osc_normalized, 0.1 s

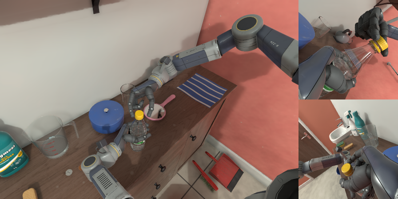R 484 47 212, -68 60 -42, 66 75 0, 27, tips 15 18 124, 15 76 126, 6 45 77, -10 41 66, -22 39 59. L 469 25 109, -53 -85 0, -85 53 -1, 22, tips 15 -22 123, 21 -64 124, 4 -55 124, -12 -59 120, -27 -73 109. Camera 192 341 696, 47 -53 -70, -70 -71 7

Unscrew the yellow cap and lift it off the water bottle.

[0.003, -0.003, 0.001, 0.000, 0.003, -0.111, 0.45, 0.000, 0.000, 0.000, 0.000, 0.000, 0.000, 0.000, -0.005, -0.008, 0.000, 0.000, 0.000, 0.000, 0.000, 0.000, 0.007, -0.003, 0.000, 0.002, 0.001, 0.061, 0.84, 0.000, 0.000, 0.000, 0.000, 0.000, 0.000, 0.000, 0.000, 0.000, 0.000, 0.000, 0.000, 0.000, 0.000, 0.000]
